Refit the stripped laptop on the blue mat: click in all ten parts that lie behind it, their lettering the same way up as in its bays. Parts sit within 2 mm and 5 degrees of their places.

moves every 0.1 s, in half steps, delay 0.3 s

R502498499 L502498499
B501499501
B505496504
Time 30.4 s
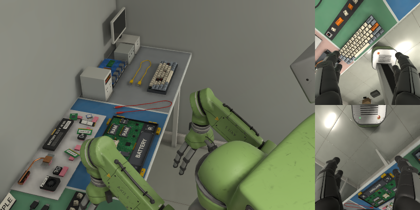C538 R538727461500600500414500449126t518426647i518574647m482574647r482426647e597688418 L465727407500600500586500551126t518574647i518426647m482426647r482574647e522691362

B510491509
B515486513
R505502506 L505500506 B520482517
B525479521
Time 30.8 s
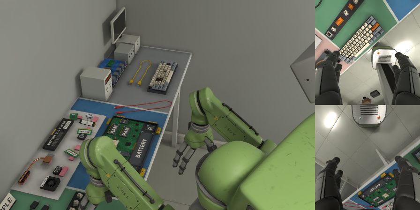C538 R537727462500600500414500449126t518426647i518574647m482574647r482426647e597688419 L465727407500600500586500551126t518574647i518426647m482426647r482574647e522691363

B529475525
B532472529
B537468532
B540466535
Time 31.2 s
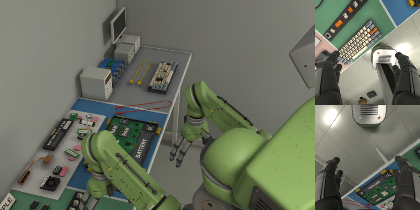C538 R534727472500600500417500444126t518426647i518574647m482574647r482426647e596688431 L465727413500600500583500556126t518574647i518426647m482426647r482574647e524691370

B544463538
B547461540
B549459542
B551457544
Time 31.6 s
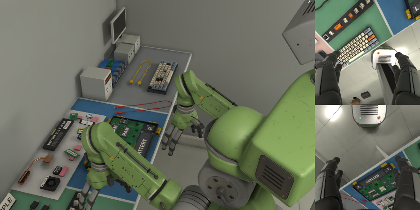C538 R526727487500600500424500436126t518426647i518574647m482574647r482426647e592688452 L463727422500600500576500564126t518574647i518426647m482426647r482574647e526691385

B553456546
B554455547
B555454547
B555454547
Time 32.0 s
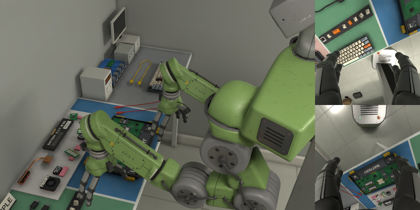C538 R513727507500600500433500426126t518426647i518574647m482574647r482426647e584688479 L460727434500600500567500574126t518574647i518426647m482426647r482574647e527691404

B555454547
B554455546
B553456545
B551458544
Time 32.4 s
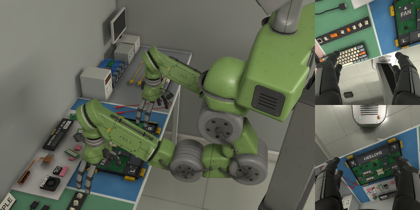C538 R496727526500600500444500417126t518426647i518574647m482574647r482426647e570688509 L455727446500600500556500583126t518574647i518426647m482426647r482574647e526691426

B549459543
B546461540
B543463537
B540466535
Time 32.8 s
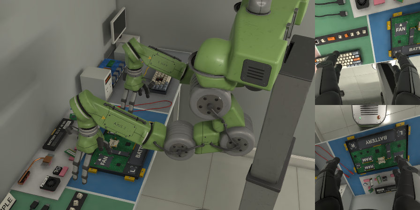C538 R478727541500600500456500410126t518426647i518574647m482574647r482426647e554688535 L448727456500600500544500590126t518574647i518426647m482426647r482574647e521691447

B537469532
B533472528
B528475525
B523479521
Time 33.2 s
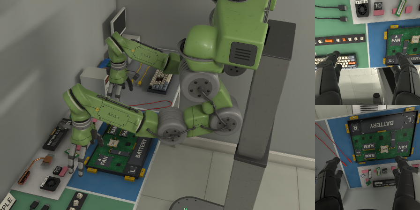C538 R462727552500600500467500406126t518426647i518574647m482574647r482426647e537688555 L441727464500600500533500594126t518574647i518426647m482426647r482574647e515691464

B519483517
B515487513
B510491509
hold
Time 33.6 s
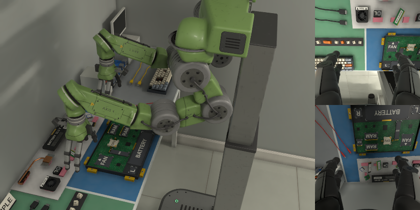C538 R450727558500600500474500404126t518426647i518574647m482574647r482426647e525688567 L437727469500600500526500596126t518574647i518426647m482426647r482574647e510691475

hold
R504498496
hold
hold
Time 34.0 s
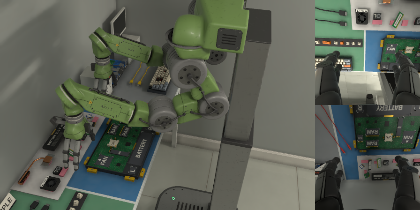C538 R447727560500600500476500403126t518426647i518574647m482574647r482426647e520688571 L435727470500600500524500597126t518574647i518426647m482426647r482574647e508691478

hold
hold
hold
hold
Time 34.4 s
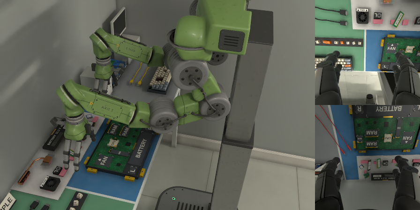C538 R448727559500600500476500403126t518426647i518574647m482574647r482426647e520688571 L436727469500600500524500597126t518574647i518426647m482426647r482574647e508691478

hold
hold
hold
hold
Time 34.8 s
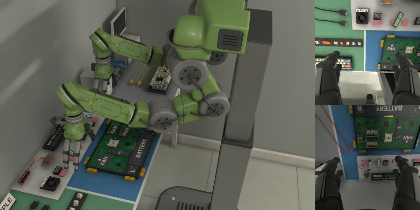C538 R447727559500600500476500403126t518426647i518574647m482574647r482426647e520688571 L435727470500600500524500597126t518574647i518426647m482426647r482574647e508691478

hold
hold
hold
hold
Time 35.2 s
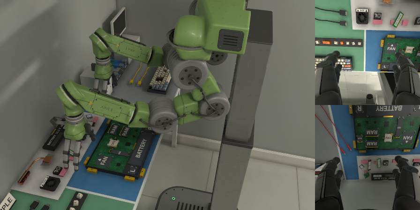C538 R447727559500600500476500403126t518426647i518574647m482574647r482426647e520688571 L435727470500600500524500597126t518574647i518426647m482426647r482574647e507691478

hold
R501500506 L500500504500502500500t500499500i500501500m500501500r500499500
R499504526500506500500 L488504517500510498500t500494500i500506500m500506500r500494500
R496506550500514500500 L476510532498520498500t500488500i500512500m500512500r500488500
R496510572500522500500 L469518547498532498500t500489500i500512500m500512500r500488500
R496512588500524500500 L469524563498544496500t500491500i500511500m500511500r500489500
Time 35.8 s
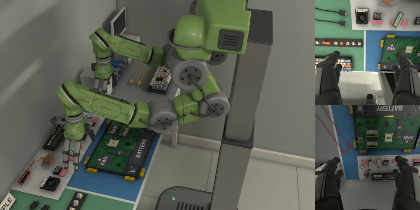C538 R447727560500600500475500403126t518426647i518574647m482574647r482426647e520688571 L435728470500600500526500597126t518573647i518427647m482427647r482573647e507691478

R499514597500526500500 L485530577497554494500t500494500i500511500m500511500r500489500
R503514599500528500500 L502534587495562493500t500495500i500511500m500511500r500489500e493510525
R511514602502528502500 L502536591494564495500t500495500i500511500m500511500r500489500e493502529
R517514603502528500500 L494536592494564495500t500493500i500511498m500511498r500489498e482502532
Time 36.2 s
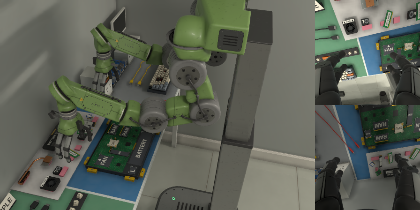C538 R446730577500600500460500408126t518426647i518574647m482574647r482426647e520690576 L428732482504600498551500586103t518560647i518441647m482441647r482559647e500693480

R521514599502528500500 L486536591494564497500t500492499i500511493m500511493r500489493
R523514597502528500500 L480536590494564497500t500492499i500512488m500512488r500488488
R527516596502528500500 L478536590494564497500t500491498i500513486m500513486r500488486
R534516594500528500500e509504527 L480536590494564499500t500491495i500511490m500511490r500489490e483510524
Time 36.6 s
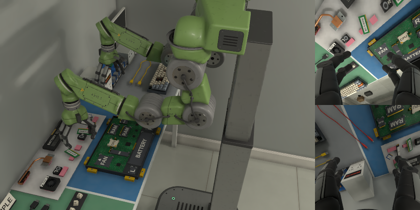C538 R448733599500600499441500419126t518426647i518574647m482574647r482426647e520693582 L427741502506599490586500551082t518553647i518455646m482455646r482545646e497694487

R542514591500528500500 L483534583494560501500t500491492i500504495m500504495r500496495
R548512590502528500500 L484530573494552501500t500490488i500503498m500503498r500497498
R553508586502528500500 L487524557496542502500t500489489r500498500
R557504585502528498500 L491520541498532502500t500491494r500498499
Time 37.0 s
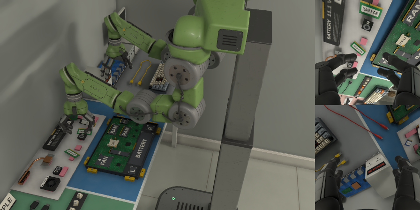C538 R454737621500600499425499434126t518426647i518574647m482574647r482426647e522695588 L422749521501598483600500505055t518541643i518470632m482470632r482530632e491697497

R561502579502528498500 L496512520500516502500t500495502i500511496m500511496r500489496
R566500576502528500500 Lt500506504i500501500m500501500r500499500
R570498572502528500500 Lt500501498
R575498569502528498500 L502498496t500499496
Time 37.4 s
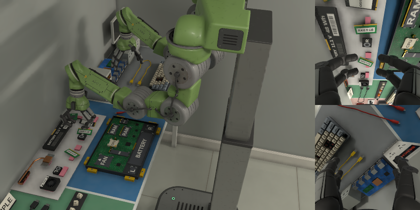C538 R466739640500600499412500452126t518426647i518574647m482574647r482426647e525696594 L419755533495598479597499476041t518529632i518472630m482472630r482528630e487699504

R577498563502528498500 Lt500496496
R582498562500528500500
R584498556500528500500 Lt500499499
R587498550502528498500
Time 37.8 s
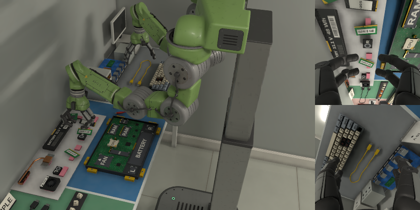C538 R482739656500600500404500472126t518426647i518574647m482574647r482426647e529697599 L419755533495598480597500475040t518529632i518473630m482473630r482527631e487699505

R590498544502528498500 Lt500499500
R594498541500528498500
R596498537500528498500
R597498531500528498500
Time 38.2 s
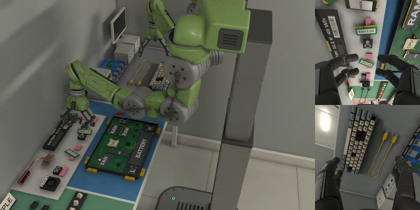C538 R500739669499600500400499493126t518426647i518574647m482574647r482426647e534697603 L419755533495598480597500476039t518528630i518473630m482473630r482527631e487699505

R598498525502528498500
R600498521502528500500e528488503 Le496518502
R603498516500528500500e528486501
R602498510500528498500e528496503
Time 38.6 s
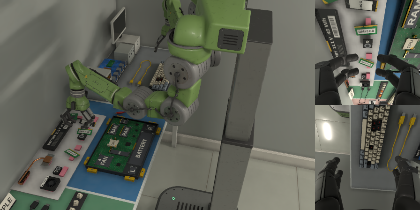C538 R522739677500600499401500515126t518426647i518574647m482574647r482426647e540697606 L419755533495598480597500476038t518527631i518473630m482473630r482527631e487699504

R598498503500526498500e526500501
R593498500500526498500e524500501
R577498499500522498500e520500500
R561498497500516498500e516502502
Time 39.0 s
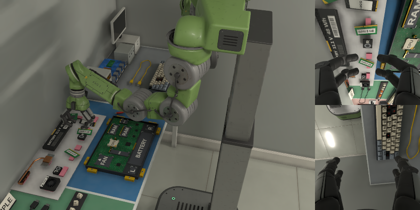C538 R544739681499600500407499536126t518426647i518574647m482574647r482426647e547695606 L419755533495598480597500476038t518527631i518473630m482473630r482527631e487701505

R534498498500508498500
hold
hold
hold
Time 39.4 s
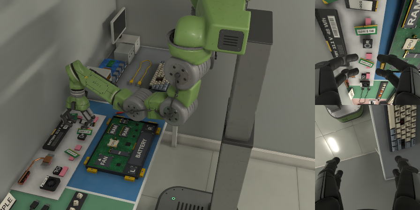C538 R559739681500600500413500549126t518426647i518574647m482574647r482426647e552696607 L419755533495598480597500476038t518527631i518473630m482473630r482527631e487701505

hold
hold
R502498496 L502498496
R502496496 L502498496
R502496496 L502498496
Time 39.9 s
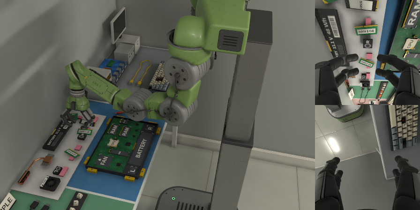C538 R560739681500600500413500549126t518426647i518574647m482574647r482426647e552696607 L419755533495598480597500476038t518527631i518473630m482473630r482527631e487701505

hold
hold
R502500498
R502508498 L502508498
R502524498e500526500 L502526498e498524500
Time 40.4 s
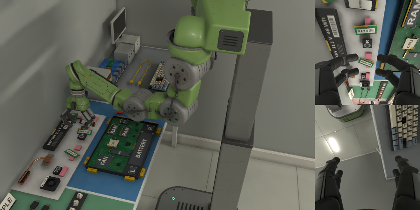C538 R560739681500600500413500549126t518426647i518574647m482574647r482426647e552695607 L419755533495598480597500476038t518527631i518473630m482473630r482527631e487702504

R500538496e500544500 L500540498e498542500
R500544496e500548500 L500544498e498548500
R500538498e500542502 L500538498e498544500
R502526498e500530502 L502526498e500532500
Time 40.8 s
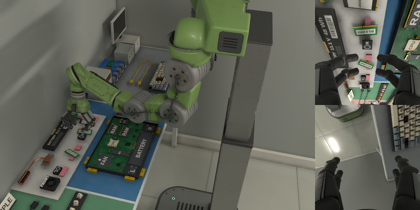C538 R560743681500600500413500549126t518426647i518574647m482574647r482426647e552698607 L419759533495598480597500476038t518527631i518473630m482473630r482527631e487704504

L502510498
hold
hold
hold
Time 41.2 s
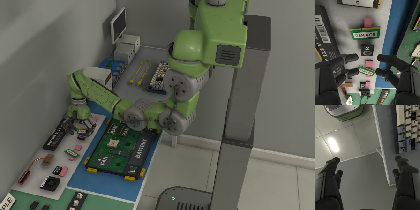C538 R560751681500600500413500549126t518426647i518574647m482574647r482426647e552707607 L419766533495598480597500475038t518527631i518473630m482473630r482527631e487713504

hold
L500508496
L499518494
L499522494
L501522494502500500500
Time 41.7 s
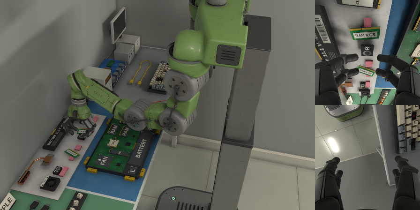C538 R560751681500600500413500549126t518426647i518574647m482574647r482426647e552707607 L419766533495598480597500476038t518527631i518473630m482473630r482527631e487713505

L500518496
L502514498
L502506498
L502502498500500500500
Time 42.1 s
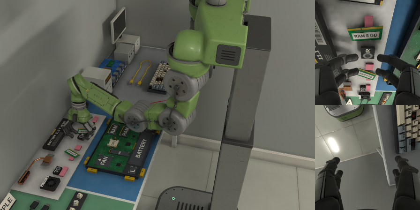C538 R560751681500600500413500549126t518426647i518574647m482574647r482426647e552707607 L419771532495598480597500476038t518527631i518473630m482473630r482527631e487715504

hold
hold
L500498498t500497500i500503500m500503500r500497500
L500498498500498500500t500495500i500505500m500505500r500495500
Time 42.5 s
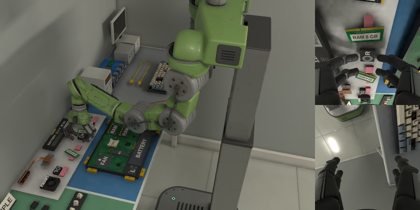C538 R560751681500600500413500549126t518426647i518574647m482574647r482426647e552707607 L419773532495598480597500476038t518527631i518473630m482473630r482527631e487715504

Lr500495500
Lt500497500i500505500m500505500r500495500
Lt500498500i500505500m500505500r500495500
Lt500498500i500502500m500505500r500495500
Lt500503500i500499500m500505500r500495500
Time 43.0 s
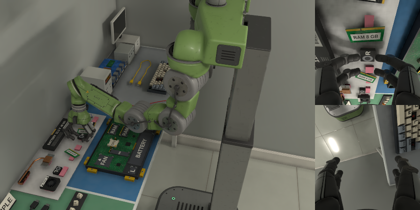C538 R560751681500600500413500549126t518426647i518574647m482574647r482426647e552707607 L419773532495598480597500477030t518523631i518477630m482477630r482523631e487715504

Lm500505500r500495500
Lm500505500r500495500
Lm500505500r500495500
Lm500505500r500495500
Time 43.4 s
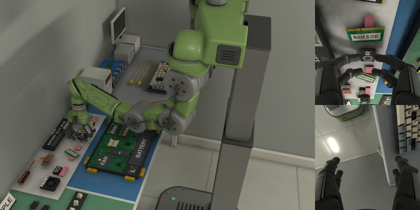C538 R560751681500600500413500549126t518426647i518574647m482574647r482426647e552707607 L419772532495598480597500476030t518523631i518478631m482483630r482517631e487715504

Lm500505500r500495500
Lm500505500r500495500
Lm500505500r500495500
Lm500505500r500495500
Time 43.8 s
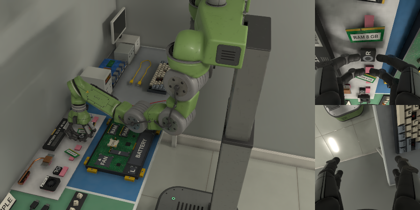C538 R560751681500600500413500549126t518426647i518574647m482574647r482426647e552707607 L419773532495598480597500476032t518525631i518477631m482488630r482511631e487715504

Lt500494499i500502499m500501499r500499499
Lt500492498i500506498m500504497r500496497
Lt500491500i500505500m500503500r500497499
Lt500497500i500502500m500502500
